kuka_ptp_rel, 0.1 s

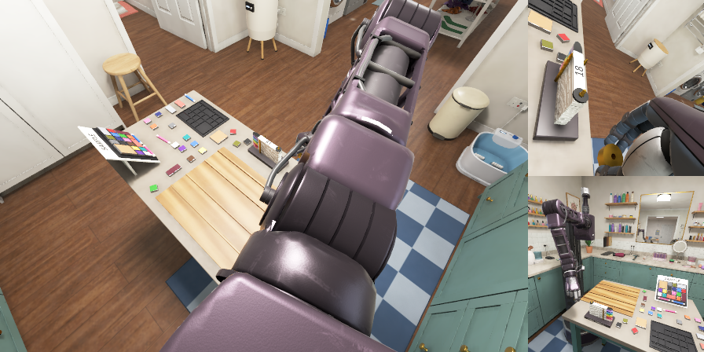R joints 11 100 -90 102 -20 -33 160, 185 -565 99, 0 0 -100, 59 -81 0, 19, tips 13 24 105, 20 55 105, 5 55 106, -8 34 49, -18 33 44. Torso joints 817. Base. Head -64 56. Camera 81 -67 706, 24 -50 -83, -90 -44 0

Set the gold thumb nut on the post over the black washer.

PTP_REL {A1 0.95, A2 0.70, A3 0.08, A4 -0.49, A5 -4.03, A6 2.28, A7 0.21}
GRIP(3.9)
